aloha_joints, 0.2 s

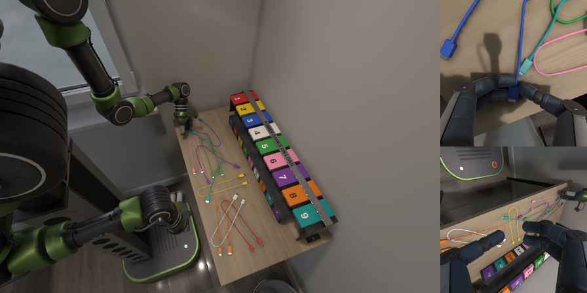R joints -4 -46 136 -9 -79 -77, 231 -156 176, 24 53 -81, 0 84 54, 25, tips 0 -22 130, 12 21 130, -12 21 130. L joints 34 -5 81 24 -108 24, 345 323 3, 14 -8 -99, -50 -87 0, 9, tips 0 16 129, 12 -5 131, -12 -14 130. Torso joints 782. Base. Camera 260 -436 910, 20 54 -82, 95 -33 1
[0.592, -0.093, 1.407, 0.427, -1.889, 0.414, 0.07, 0.000, 0.016, 0.129, 0.012, -0.005, 0.131, -0.012, -0.014, 0.130, -0.067, -0.811, 2.370, -0.151, -1.381, -1.342, 0.20, 0.000, -0.022, 0.130, 0.012, 0.021, 0.130, -0.012, 0.021, 0.130, 0.782, 0.000, 0.000, 0.000]

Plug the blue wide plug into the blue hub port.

[0.592, -0.092, 1.406, 0.427, -1.889, 0.414, 0.00, 0.000, 0.013, 0.128, 0.012, -0.002, 0.128, -0.012, -0.012, 0.129, -0.067, -0.811, 2.370, -0.151, -1.381, -1.342, 0.20, 0.000, -0.022, 0.130, 0.012, 0.021, 0.130, -0.012, 0.021, 0.130, 0.782, 0.000, 0.000, 0.000]
